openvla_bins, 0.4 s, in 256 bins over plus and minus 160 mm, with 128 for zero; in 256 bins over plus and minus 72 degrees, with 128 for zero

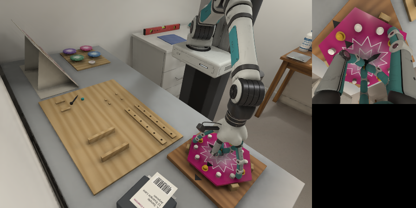R 225 169 659, -8 79 60, 77 -34 55, 9, tips 0 -11 133, 89 -29 145, 7 10 133, -8 11 132, -89 -29 145. Base. Camera 1378, 8 -79 -60

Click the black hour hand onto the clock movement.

128 129 129 128 128 128 23 128 121 130 129 128 128 131 133 130 125 133 130 127 128 128 128 128 128
